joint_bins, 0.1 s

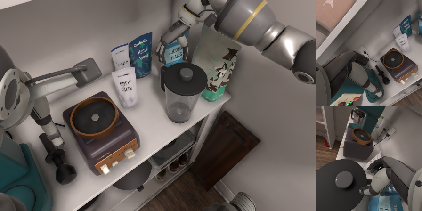R joints 61 11 -27 50 57 -90 -40, 648 -105 243, -22 -4 -98, 49 86 -14, 52, tips 12 7 104, 18 72 105, 3 72 105, -10 72 102, -23 73 92. L joints 59 54 -38 113 56 -94 40, 537 262 399, 0 0 -100, -100 0 0, 81, tips 13 10 103, 18 -89 104, 3 -89 105, -11 -90 102, -24 -88 86. Torso joints 393. Camera 312 223 652, 45 -36 -82, -61 -79 1

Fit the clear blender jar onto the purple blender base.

127 129 127 130 129 130 113 166 128 128 128 128 128 128 128 128 128 128 128 128 128 128 128 128 128 128 128 128 128 128 255 128 128 128 128 128 128 128 128 128 128 128 128 128 128 128 128
